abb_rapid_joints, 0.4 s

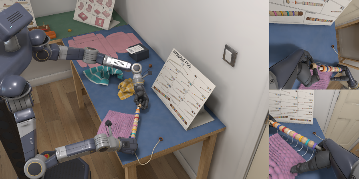R joints 66 39 -79 87 54 -46 19, 561 -193 786, 10 49 -87, 100 -3 9, 36, tips 60 -13 115, 21 42 64, 5 33 87, -9 37 59, -15 24 69. L joints 22 67 -77 38 116 -68 46, 612 35 846, -38 -90 -22, -61 6 79, 9, tips 17 -29 106, 18 -63 108, 6 -44 65, -10 -41 58, -21 -41 53. Torso joints 524. Base. Camera 570 -1165 1953, 1 78 -63, 100 -4 -2
T_ROB_R: MoveAbsJ [65.6,39.2,-79.1,87.1,54.4,-45.9,18.8], vmax, fine, tool0;
T_ROB_R: g_MoveTo 35.8;
T_ROB_R: Set_thumb [59.8,-13.0,115.2];
T_ROB_R: Set_index [20.7,42.5,64.0];
T_ROB_R: Set_middle [5.2,33.1,87.0];
T_ROB_R: Set_ring [-9.4,37.5,59.0];
T_ROB_R: Set_little [-14.7,23.9,68.9];
T_ROB_L: MoveAbsJ [22.0,67.0,-77.4,37.8,116.3,-67.6,46.3], vmax, fine, tool0;
T_ROB_L: g_MoveTo 9.3;
T_ROB_L: Set_thumb [17.4,-29.2,106.4];
T_ROB_L: Set_index [17.9,-62.6,108.2];
T_ROB_L: Set_middle [6.4,-44.4,64.8];
T_ROB_L: Set_ring [-10.2,-41.4,58.1];
T_ROB_L: Set_little [-21.5,-41.0,52.6];
Set_torso [523.5];
Set_base [0.0,0.0,0.0];

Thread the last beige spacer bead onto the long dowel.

T_ROB_R: MoveAbsJ [65.7,39.2,-79.1,87.1,54.5,-45.9,18.7], vmax, fine, tool0;
T_ROB_R: g_MoveTo 35.6;
T_ROB_R: Set_thumb [59.6,-13.1,115.9];
T_ROB_R: Set_index [20.6,42.5,63.5];
T_ROB_R: Set_middle [5.2,33.1,87.7];
T_ROB_R: Set_ring [-9.7,40.2,57.2];
T_ROB_R: Set_little [-12.5,24.2,68.0];
T_ROB_L: MoveAbsJ [21.9,68.0,-76.7,37.3,116.6,-69.8,45.8], vmax, fine, tool0;
T_ROB_L: g_MoveTo 5.3;
T_ROB_L: Set_thumb [17.2,-30.0,105.4];
T_ROB_L: Set_index [18.7,-57.7,106.1];
T_ROB_L: Set_ring [-10.4,-41.6,57.9];
T_ROB_L: Set_little [-20.9,-40.6,52.9];
Set_base [-0.1,-0.1,0.0];
